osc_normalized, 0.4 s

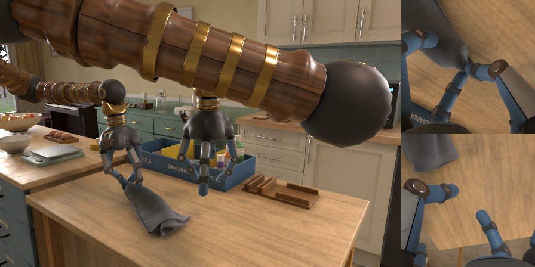R 532 -236 149, 0 -1 -100, 52 -85 1, 50, tips 0 -35 179, 138 0 162, 0 34 179, -139 0 161. L 473 50 81, 0 -15 -99, -99 17 -3, 2, tips 0 7 176, 75 0 179, -1 -15 177, -139 0 161. Base. Camera -70 -678 437, 77 60 -23, 61 -79 0

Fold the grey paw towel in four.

[-0.033, 0.020, -0.002, 0.004, 0.005, 0.439, 0.49, 0.000, 0.000, 0.000, 0.000, 0.000, 0.000, 0.000, 0.000, 0.000, 0.000, 0.000, 0.000, 0.000, 0.002, 0.016, -0.076, 0.000, 0.012, 1.00, 0.000, 0.000, 0.000, 0.000, 0.000, 0.000, 0.000, 0.000, 0.000, 0.000, 0.000, 0.000, 0.000, 0.000, 0.000]
